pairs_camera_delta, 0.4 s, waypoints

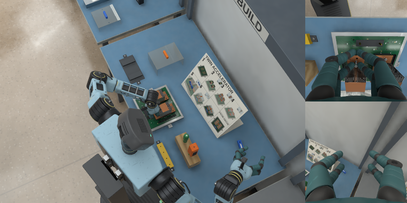R 414 228 1475, 64 -47 61, 77 46 -45, 59, tips 19 -38 131, 19 38 131, -19 38 131, -19 -38 131. L -2 70 2124, 1 41 91, -42 -82 38, 0, tips 19 7 131, 19 -8 131, -19 -11 132, -19 11 132. Base. Camera 2907, -1 -41 -91

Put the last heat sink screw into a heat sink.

R: position x=+0 y=+0 z=+0 grip=+1 thumb thumb_x=+0 thumb_y=-1 thumb_z=+0 index index_x=+0 index_y=+1 index_z=+0 middle middle_x=+0 middle_y=+1 middle_z=+0 ring ring_x=+0 ring_y=-1 ring_z=+0 | L: position x=-1 y=+2 z=+11 rotation rx=+0.2 ry=-0.1 rz=-0.1 thumb thumb_x=+0 thumb_y=-1 thumb_z=-1 index index_x=+0 index_y=+1 index_z=+0 middle middle_x=+0 middle_y=+5 middle_z=-2 ring ring_x=+0 ring_y=-5 ring_z=-2 | base forward=+0 left=+0 turn_left=+0.0
